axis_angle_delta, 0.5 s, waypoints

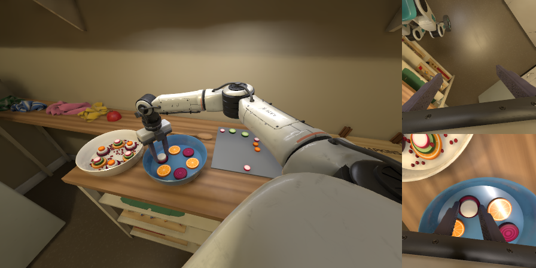R 573 -218 881, 0 0 -100, 4 -100 0, 45. L 305 447 1235, 0 0 -100, 0 100 0, 128. Base. Head -43 38. Camera 133 -59 1345, 58 -54 -61, -68 -73 0

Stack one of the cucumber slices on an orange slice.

right position: -0.1 -0.2 3.4
left position: 0.0 0.0 0.0
base: 0.0 0.0 0.0
head: 0.1 0.0
